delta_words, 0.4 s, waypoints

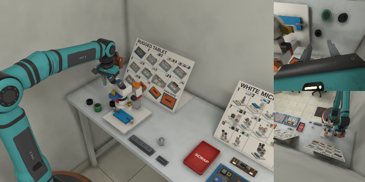R -171 790 1060, 1 100 0, -89 1 46, 52. Base. Camera 934, -2 62 78, 100 3 0

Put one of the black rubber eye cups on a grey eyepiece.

R right 6 down 109 near 7 cw 1 B500500500
